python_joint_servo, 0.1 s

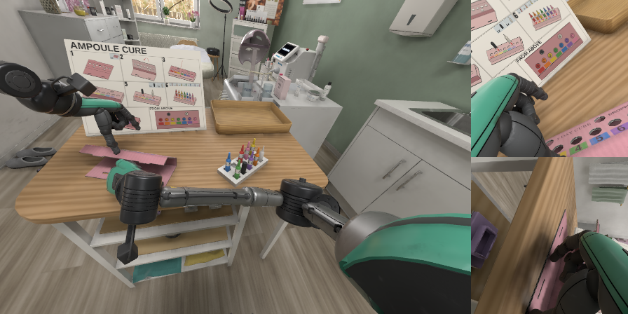R joints 63 26 -66 119 6 -84 2, 540 -8 833, 60 -42 -68, 58 82 0, 46, tips 13 5 123, 15 89 124, 6 43 74, -10 40 66, -22 39 60. L joints 110 31 -94 78 98 -46 16, 653 5 911, -6 -25 -97, -82 56 -9, 62, tips 15 6 124, 15 -99 126, 6 -44 74, -10 -40 66, -21 -39 60. Torso joints 152. Base. Head -30 28. Camera 186 -46 1199, 63 -44 -64, -48 -87 12
right.servo_j([1.100, 0.446, -1.160, 2.077, 0.104, -1.472, 0.043])
right.gripper.move(0.046)
right.move_thumb(0.013, 0.005, 0.123)
right.move_index(0.015, 0.089, 0.124)
right.move_middle(0.006, 0.043, 0.074)
right.move_ring(-0.010, 0.040, 0.066)
right.move_little(-0.022, 0.039, 0.060)
left.servo_j([1.918, 0.536, -1.637, 1.362, 1.712, -0.805, 0.272])
left.gripper.move(0.062)
left.move_thumb(0.015, 0.006, 0.124)
left.move_index(0.015, -0.099, 0.126)
left.move_middle(0.006, -0.044, 0.074)
left.move_ring(-0.010, -0.040, 0.066)
left.move_little(-0.021, -0.039, 0.060)
torso.move(0.152)
base.move(0.000, 0.000, 0.000)
head.move(-0.520, 0.490)

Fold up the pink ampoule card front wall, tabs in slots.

right.servo_j([1.103, 0.439, -1.166, 2.054, 0.135, -1.478, 0.024])
right.gripper.move(0.047)
right.move_thumb(0.013, 0.004, 0.123)
right.move_index(0.024, 0.089, 0.125)
right.move_middle(0.006, 0.044, 0.073)
right.move_little(-0.021, 0.039, 0.060)
left.servo_j([1.908, 0.512, -1.646, 1.325, 1.733, -0.870, 0.258])
left.move_index(0.015, -0.098, 0.125)
left.move_middle(0.006, -0.043, 0.075)
left.move_ring(-0.010, -0.040, 0.065)
